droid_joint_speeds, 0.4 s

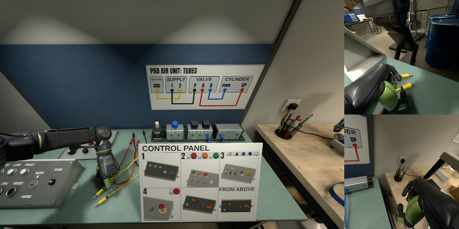R joints 144 103 -105 117 -107 97 -121, 357 -503 309, 20 21 -96, 71 -71 -1, 11, tips 17 28 106, 17 66 107, 6 44 74, -10 40 66, -21 39 60. L joints 91 51 -122 88 128 -89 -93, 317 306 29, -38 30 -88, 63 78 0, 15, tips 17 -26 107, 17 -68 108, 6 -44 75, -10 -40 66, -21 -39 59. Torso joints 443. Base. Head 0 37. Camera 109 -1 576, 80 1 -60, 1 -100 0

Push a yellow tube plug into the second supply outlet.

[0.00, 0.00, 0.00, 0.00, 0.00, 0.00, 0.00, 0.88, 0.000, 0.000, 0.000, 0.000, 0.000, 0.000, 0.000, 0.000, 0.000, 0.000, 0.000, 0.000, 0.000, 0.000, 0.000, 0.02, 0.04, 0.02, -0.12, 0.00, -0.12, -0.08, 0.49, 0.001, 0.046, 0.041, -0.003, -0.043, 0.042, 0.000, 0.000, 0.000, 0.000, 0.000, 0.000, 0.000, 0.000, 0.000, 0.000, 0.000, 0.000, 0.000, 0.00, 0.00]
